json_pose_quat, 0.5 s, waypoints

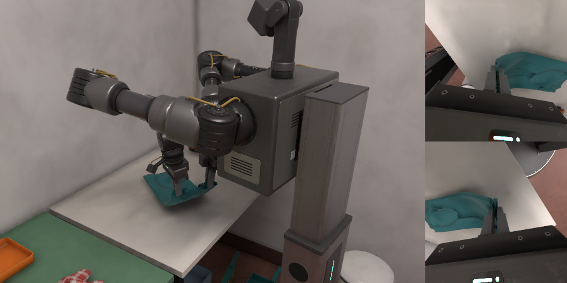R 287 33 122, 9 8 -99, -94 35 -5, 7. L 329 146 123, 1 -12 -99, 94 -35 5, 4. Base. Camera -437 852 764, 60 -69 -40, -75 -66 1
{"right": {"position": [0.287, 0.033, 0.122], "rotation": [0.059, -0.570, 0.819, 0.008], "gripper": 0.007}, "left": {"position": [0.329, 0.146, 0.123], "rotation": [0.052, 0.821, 0.569, -0.028], "gripper": 0.004}, "base": [0.000, 0.000, 0.000]}

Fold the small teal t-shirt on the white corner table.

{"right": {"position": [0.334, 0.016, 0.166], "rotation": [0.063, -0.570, 0.819, 0.001], "gripper": 0.006}, "left": {"position": [0.376, 0.129, 0.167], "rotation": [0.058, 0.820, 0.569, -0.022], "gripper": 0.000}}
